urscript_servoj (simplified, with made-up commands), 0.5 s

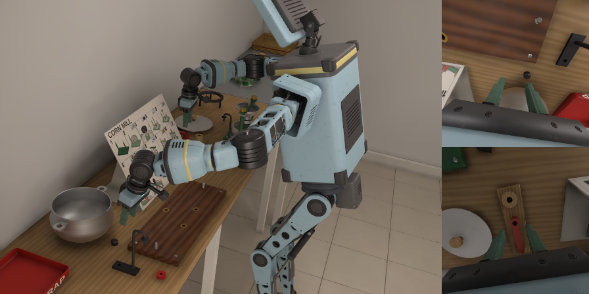R joints 98 -1 -89 60 81 -85 -133, 540 41 93, 0 0 -100, -24 97 0, 42. L joints 114 100 -111 77 -82 61 -21, 320 734 91, 24 2 -97, -8 100 0, 42. Torso joints 470. Base. Camera -445 1727 1020, 38 -80 -47, -87 -48 10
right: servoj([1.7069, -0.0244, -1.5593, 1.0404, 1.4050, -1.4911, -2.3179])
right: rq_move(157)
left: servoj([1.9846, 1.7442, -1.9444, 1.3352, -1.4292, 1.0732, -0.3624])
left: rq_move(157)
set_torso([0.470])
set_base([0.000, 0.000, 0.0000])

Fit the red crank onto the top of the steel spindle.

right: servoj([1.7068, -0.0231, -1.5591, 1.0425, 1.4053, -1.4914, -2.3168])
left: servoj([1.9312, 1.6414, -2.0382, 1.1337, -1.2731, 0.9549, -0.4398])
set_base([0.000, 0.000, 0.0001])
